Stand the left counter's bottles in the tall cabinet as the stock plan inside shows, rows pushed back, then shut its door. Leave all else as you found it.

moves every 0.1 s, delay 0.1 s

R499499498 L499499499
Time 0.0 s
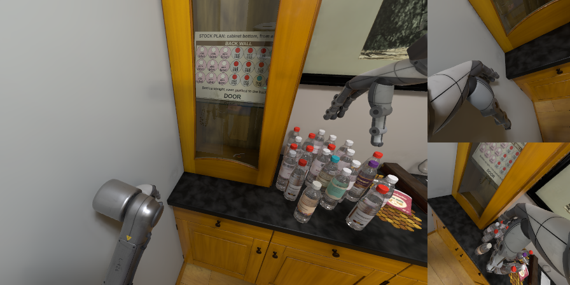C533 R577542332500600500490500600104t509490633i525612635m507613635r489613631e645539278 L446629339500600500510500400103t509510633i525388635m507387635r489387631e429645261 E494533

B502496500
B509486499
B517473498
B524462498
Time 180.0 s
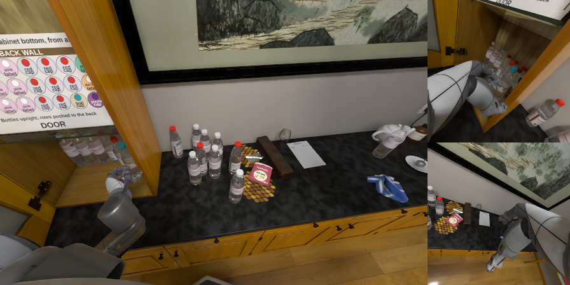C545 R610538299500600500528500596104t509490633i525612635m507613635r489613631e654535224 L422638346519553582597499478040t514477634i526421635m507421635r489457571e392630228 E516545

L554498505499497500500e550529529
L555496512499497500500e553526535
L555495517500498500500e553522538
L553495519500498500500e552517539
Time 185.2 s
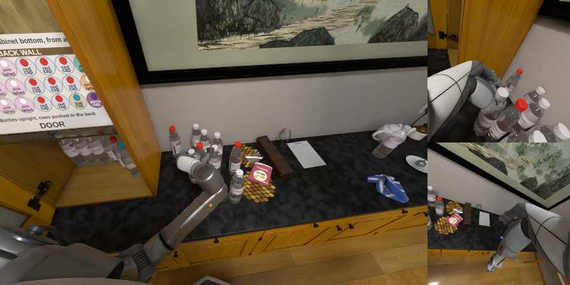C545 R610538299500600500528500596104t509490633i525612635m507613635r489613631e654534223 L475641373510554583599500488022t515469634i525429635m506432635r489454560e442646267 E516545

L474497478500495500500t500479493e486502483
L465496470501493500500t500479493e482502477
L459497465501492500500t500479493e481502471
L458497464501491500500t500479493e482501469
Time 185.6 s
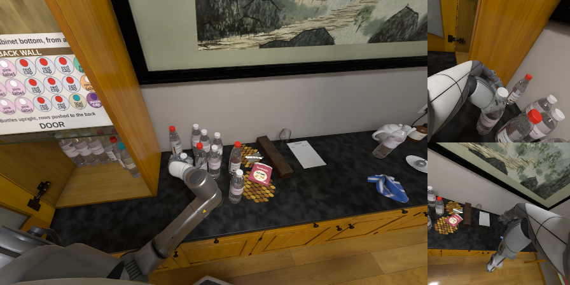C545 R610538299500600500528500596104t509490633i525612635m507613635r489613631e654534223 L465641365505554584600500494022t515469634i525429635m506432635r489454560e437647260 E516545

L458497465501490500500t500479493e482499470
L457497467500490500500t500479493e482497470
L455497469500490500500t500479493e482496471
L453497472501490500500t500479493e481495473
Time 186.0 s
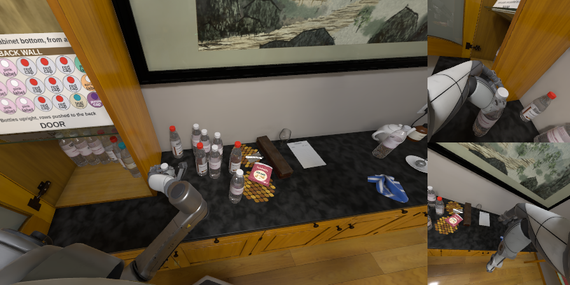C545 R610538299500600500528500596104t509490633i525612635m507613635r489613631e654535224 L447640350494554584600500507022t515469634i525429635m506432635r489454560e429647246 E516545

L451497477501490501500t500479493e481494477
L449497484500490501500t500479493e482494484
L448498493500490500500t500479493e492496488
L447498501501490500500t500479493e501499494
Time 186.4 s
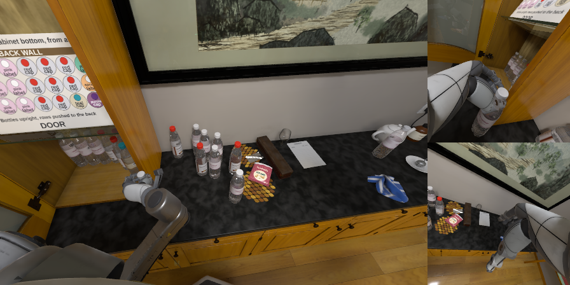C545 R610538299500600500528500596104t509490633i525612635m507613635r489613631e654535224 L426639341482553583598500521022t515469634i525429635m506432635r489454560e420644236 E516545

L447498506501489501500t500479493e497500504
L447498510501489501500t500479493e489499514
L447498513500490500500t500479493e485498519
L447497515500490500500t500479493e485498522
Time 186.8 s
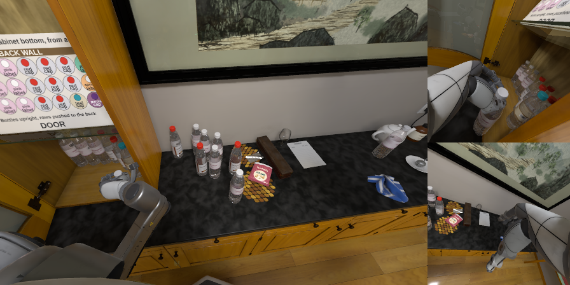C545 R610538299500600500528500596104t509490633i525612635m507613635r489613631e654535224 L403639343470553580594500535022t515469634i525429635m506432635r489454560e417643236 E516545

L448498515501490501500t499479493e486497524
L449497516501490501500t499479493e485497526
L449497517500490501500t499479493e485496528
L449498517500490501500t499479493e486494529
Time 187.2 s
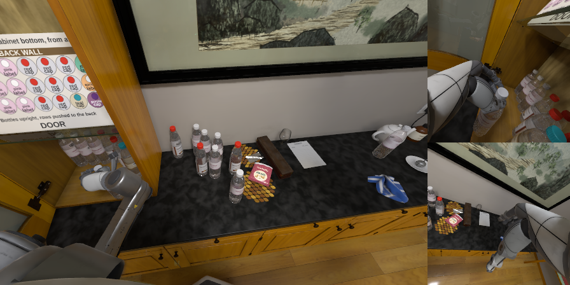C545 R610538299500600500528500596104t509490633i525612635m507613635r489613631e654535223 L380639350459552575588500548022t515469634i525429635m506432635r489454560e411642245 E516545

L449498517501490500500t499479493e486493530
L449497517501490500500t499479493e485492531
L449497518501490501500t499479493e485490533
L450497519500490501500t499479493e486488535
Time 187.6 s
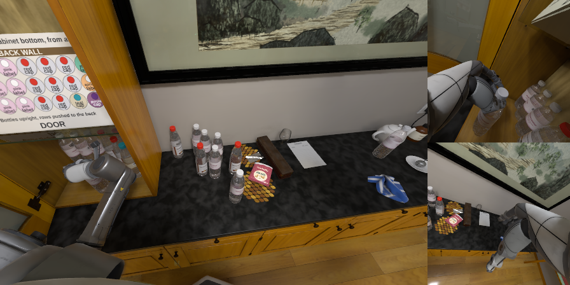C545 R610538299500600500528500596104t509490633i525612635m507613635r489613631e654535223 L358638358449552568580500560022t515469634i525429635m506432635r489454560e404639256 E516545

L450496519500490500500t499479493e486486537
L451495520501491500500t499479493e486484538
L454496523501493501500t499479493e487482538
L459497525500495501500t499479493e489481538
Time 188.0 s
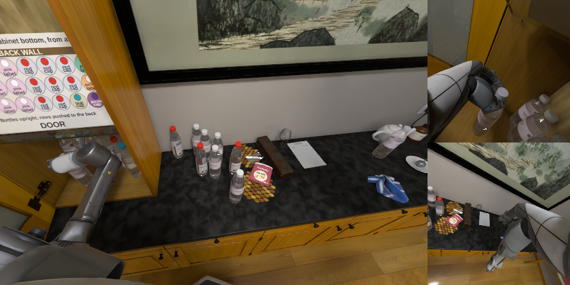C545 R610538299500600500528500596104t509490633i525612635m507613635r489613631e655535223 L336638366439551561571500570022t515469634i525429635m506432635r489454560e398633271 E516545

L466498525501497500500t499479493e492481536
L474499523t499479493e494483531
L481500520t499479493e496486526
L486500516500500501500t498479493e497488522
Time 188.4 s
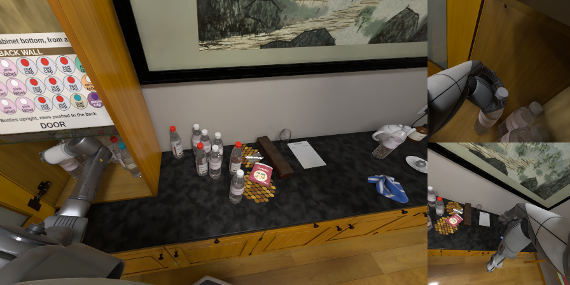C545 R610538299500600500528500596104t509490633i525612635m507613635r489613631e655535223 L320639377436551558567500574022t515469634i525429635m506432635r489454560e394626285 E516545

L489499512t498479493
L491499509t498479493
L493499507t498479493
L495498506t498479493
